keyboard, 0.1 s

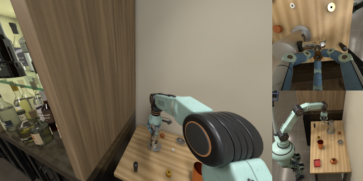R 125 488 492, 0 100 -1, -84 0 -54, 16, tips 0 -16 146, 15 8 146, -13 8 147. Camera 727, 0 34 94, 100 0 0

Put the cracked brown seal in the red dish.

> d4 r9 s1 i1 e1 x15
